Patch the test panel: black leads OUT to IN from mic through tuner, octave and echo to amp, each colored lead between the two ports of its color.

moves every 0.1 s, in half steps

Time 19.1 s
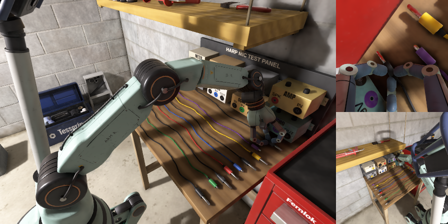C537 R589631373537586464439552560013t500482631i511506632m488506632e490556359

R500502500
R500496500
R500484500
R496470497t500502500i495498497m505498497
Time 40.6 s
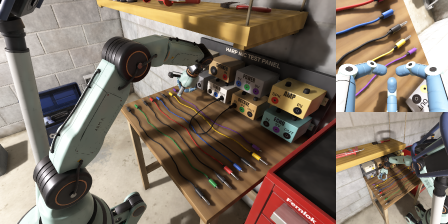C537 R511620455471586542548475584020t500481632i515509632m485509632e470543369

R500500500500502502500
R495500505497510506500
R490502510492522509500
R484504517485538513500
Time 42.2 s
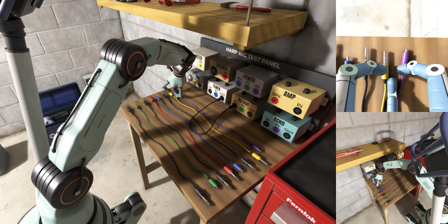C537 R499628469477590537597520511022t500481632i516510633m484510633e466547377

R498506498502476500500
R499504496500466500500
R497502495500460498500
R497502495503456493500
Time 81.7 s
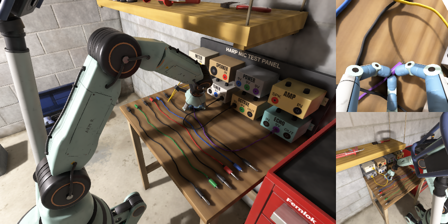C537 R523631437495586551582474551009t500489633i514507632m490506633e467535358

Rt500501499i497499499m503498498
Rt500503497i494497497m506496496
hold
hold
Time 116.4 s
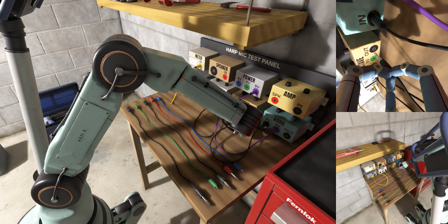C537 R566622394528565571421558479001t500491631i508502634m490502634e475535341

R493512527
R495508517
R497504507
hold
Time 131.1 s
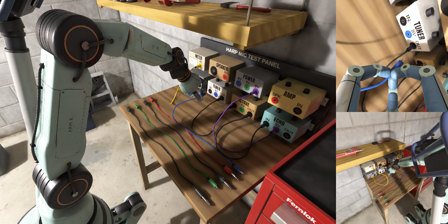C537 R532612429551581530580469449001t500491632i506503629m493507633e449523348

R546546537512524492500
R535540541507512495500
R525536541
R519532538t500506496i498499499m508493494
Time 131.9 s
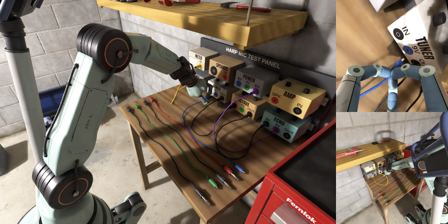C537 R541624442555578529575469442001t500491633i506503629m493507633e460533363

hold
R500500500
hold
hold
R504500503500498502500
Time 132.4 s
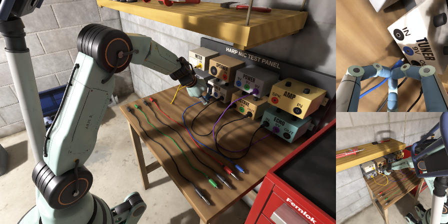C537 R541624442556578529575468442001t500491633i506503629m493507633e460534363

R511498508497496504500
R516498511497496506500
R518500514497498506500
R518500514497498504500
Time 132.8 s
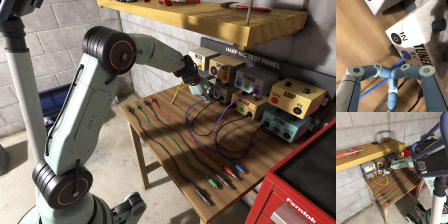C537 R544624444552580529577470444001t500491633i506503629m493507633e463536365

R517500509
R515500509
R516498511
R522500512t500507496i497498498m509493493
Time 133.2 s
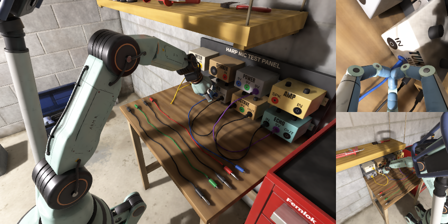C537 R547624446551581528578470445002t500490633i506503629m492506634e464538367

R526502515t500508495i496498498m510493492
R526500515m513492491
R522498514m515492490
R520500514
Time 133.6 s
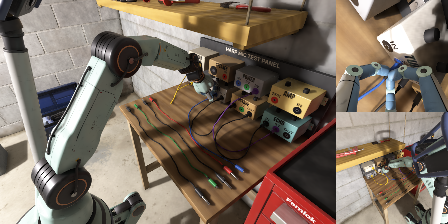C537 R549624447552581528578470445002t500488635i501501627m487504635e466540368

hold
hold
R515506509500500502500
hold
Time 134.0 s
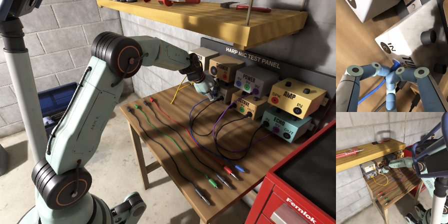C537 R549623448553580529577469444003t500488635i497499624m487505635e466540368

hold
R506506503
R493506497m514494491
R487504491t500504497i501501501m506497496
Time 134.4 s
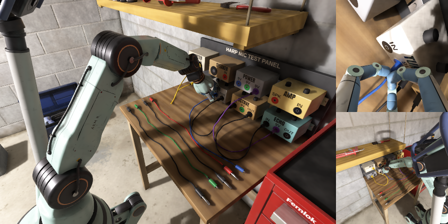C537 R548624447552580529577470444000t500489634i499500624m490507635e465539368

R485502491t500498500i499499499m498498500
R489500494t500496500i501500500m495500500
R491500494t500490500i512506504m490503500
R493498495t500493499i515508506m492504498
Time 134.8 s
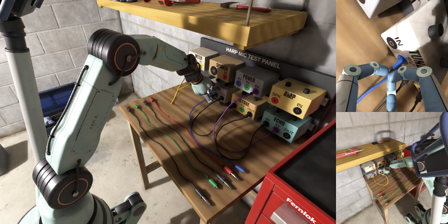C537 R546624446552580529578470445009t500483634i504502626m485507634e464538366

R494496497t500501499i510506507m500501499
R491490494t500495499i512507505m495504499
R486484489i509505503m495504499
R481480480t500494499i508505502m496503499
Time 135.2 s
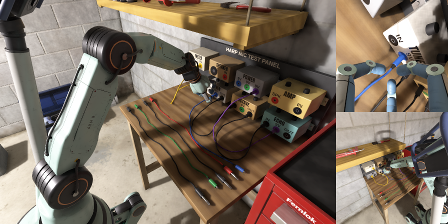C537 R544621444552580529578470445027t500478633i517510632m480511633e462535365

R477476473t500500499i503502501m500501500
R474472464t500490500i511507502m491505502
R474468456t500487507i519511513m483510513
R477470451496496499500t500478514i518510513m483510513
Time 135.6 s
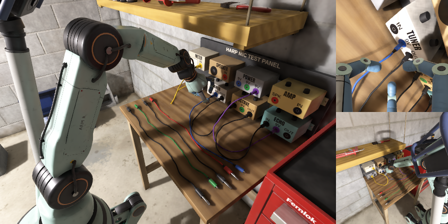C537 R538615435552580529578470445053t500467637i531518640m469518640e457529357

R480472445488490498500i513507510m488507510
R485474440476478495500i505503504m495503504
R488478438465466493500
R490486435453452491500
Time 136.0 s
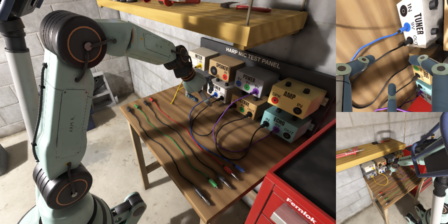C537 R535609422551583523585456470075t500454647i539523646m460523647e451524349

R493490433445442491500
R495492432440436494500
R495494432440434496500
R497496430441432499500
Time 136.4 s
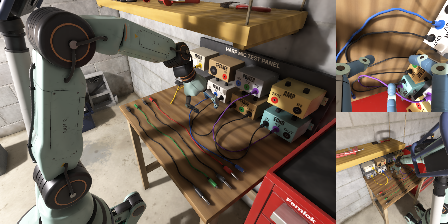C537 R534608406547588509581453534075t500454647i539523647m460523647e447522344

R500496429440432503500
R504500429440432505500
R507504430442430507500t500502500i498499499m502499499
R511510431443430511500t500505497i496497496m504498496
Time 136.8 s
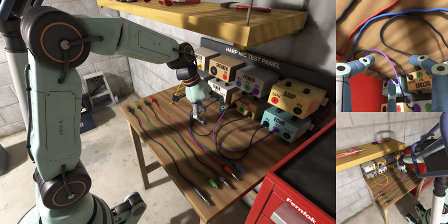C537 R535608390544590493550482585073t500455647i538522646m461522646e446521342

R515516432442430515500t500505496m504498496
R520520437444430518500t500505494i496497494m505497494
R526524442447430520500t500504494i496498494m504497494
R528526442448432525500t500505494i496498494m504498494
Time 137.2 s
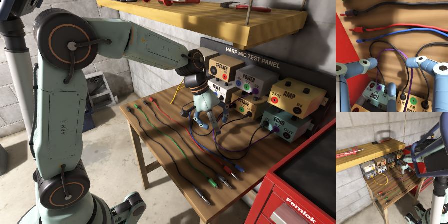C537 R539613375539590478498525597059t500462640i532518639m468518639e449522343

R528526442448432527500t500504495i496498494m504498494
R526524448452436525500t500503497i496498494m504498494
R521520455459446525500i496498496m504498496
R515516466470458521500t500502498i496498498m504498498
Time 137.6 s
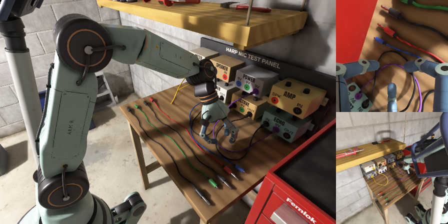C537 R545618364535587464452549573049t500466636i527516633m473516633e456525346

R510512478479472514500t500502497i496498499m504498499
R506506489489486506500t500503497i496497500m505497500
Rt500504499i496497500m504497500
Rt500504499i496498500m504497500
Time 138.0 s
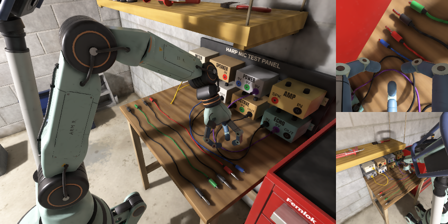C537 R546619362534586461443552564039t500469633i523513633m477513633e457526347

R500500500500500500500t500503500i496498500m504497500
Rt500502500i496498500m505498500
Rt500506500i496498500m505498500
Ri496498500m505498500
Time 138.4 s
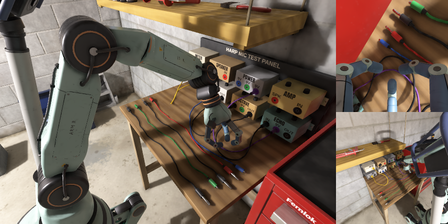C537 R546619362534586461443552564029t500474633i519511633m483510633e457526347

Rt500505500i496498500m504497500
Rt500504500i496497500m504497500
Rt500504500i496497500m504497500
Rt500504500i496497500m505497500
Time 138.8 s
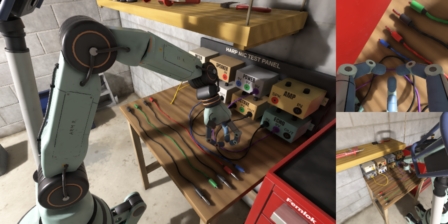C537 R546619362534586461443552564018t500479633i514508633m487507633e457526347

Rt500505500i496498500m505497500
Rt500505500i495498500
Rt500505500i496498500
Rt500505500
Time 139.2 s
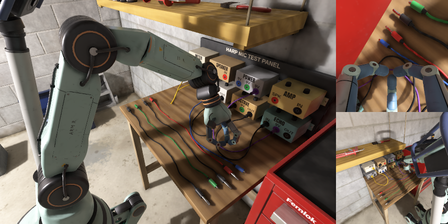C537 R546619362534586461443552564008t500485633i509505633m491505633e457526347

Rt500505500
R500500498500504500500t500501499i498499499m502499499
R502502492502514502500t500502498i495497497m505498497
R506506481504528503500t500502500i501500500m500501500
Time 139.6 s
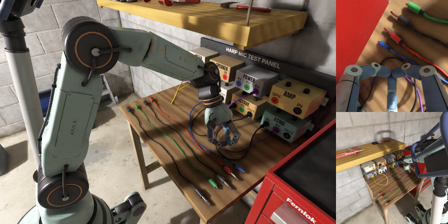C537 R546620360530586460448550569002t500489632i507504632m493504632e458527347

R510510471504542503500t500502501i501501501m499501501
R513510466504552501500
R514512462500558500500
R514514462498556502500t500489500i509505500m490505500
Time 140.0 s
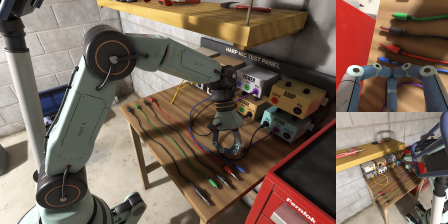C537 R548622353512587453478549584003t500490633i508505633m492505633e467532349

R513516466496550501500
R510518469494540499500t500491500
R507522477494524499500i504502500
R503524486498510500500i502501500
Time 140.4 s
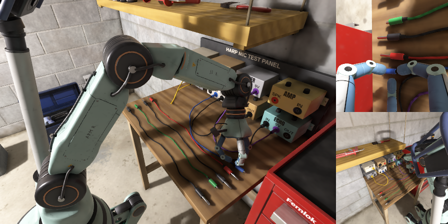C537 R550626346499586448500552586024t500479633i517510633m483510633e475538350

R501522494
R500518498500490500500
R502514500502476500500
R503510505502466498500
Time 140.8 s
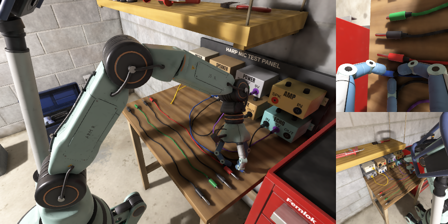C537 R550630346505586449490551586025t500479633i518510633m482510633e475538350

R503506507500456498500
R503502507500456500500
R504502503500466500500
R502502500498480500500
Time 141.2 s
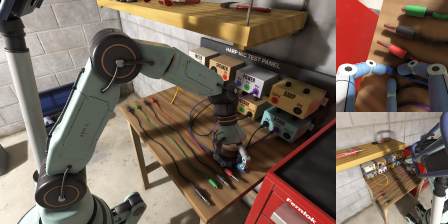C537 R551631347520586453467551579024t500479633i518510632m482509632e470533349

Rm500501500
hold
hold
hold
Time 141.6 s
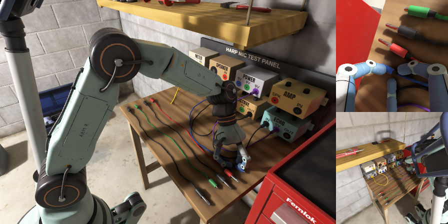C537 R551631347520586452466552578024t500479633i518510632m482509632e469533349

R500502500m500502501
R500504500t500505500i496498501m504499501
Ri496498500m504498500
Rt500505500i496498500m504498500
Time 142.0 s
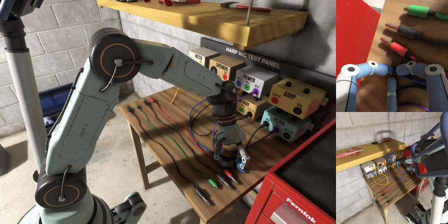C537 R551631347520586453466552579017t500483633i515508633m485508632e469533349

Rt500504500i495498500m505498500
R500502500t500499500i496498500
Ri496498500m504498500
Ri500500499m504498500
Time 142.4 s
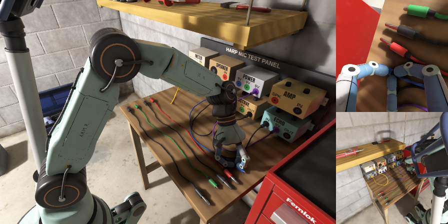C537 R551631347520586452466552578011t500483633i511506633m489506632e469533349

Ri501501500m504498500
Ri499500500m501500500
Rt500503498i495498498m503499497
Rt500504498i494497497m504498497
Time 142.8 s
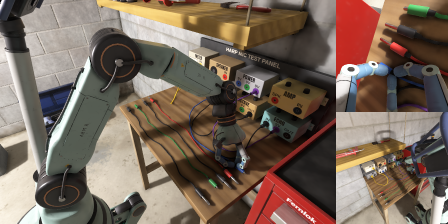C537 R551631347520586452466552578009t500484632i510506632m491505632e470533349

R500498500t500504498m504498497
R500492500t500503499i495497497
R500482500t500503499i494497496m505498496
R498470498500498500500t500503499i494497496m506497496
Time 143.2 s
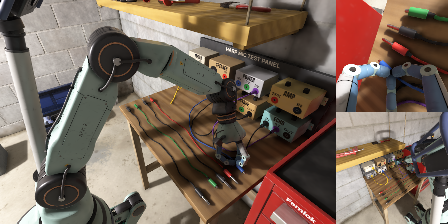C537 R551628347521586452466552578005t500488630i509504631m491504632e469533349

R485458491500496500500t500503499i493497496m507497495
R472448484498490500500i494498497m507498496
R454444473496484501500
R437444465494478501500i493498496
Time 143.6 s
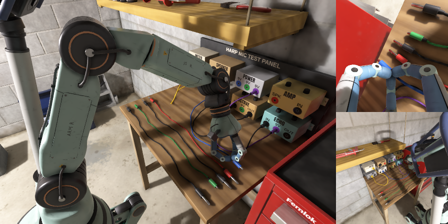C537 R544617343525585453458553574003t500490629i509503632m491503632e459526344

R426444461492472500500
R427448467489468502500i493498496m508498496
R445456491487460504500
R465464522483452503500t500502500i492498495m509498495
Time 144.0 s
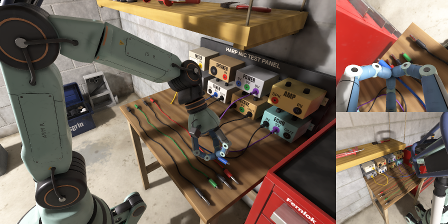C537 R530606339538581455439558554003t500490629i509503632m491502632e437518336

R491472559479444502500t500501500i493498496m508498495
R510478585475438503500i492498495
R521482600471436504500t500502500i491497495m509497494
R524484605469436502500t500503499i490497494m510497493
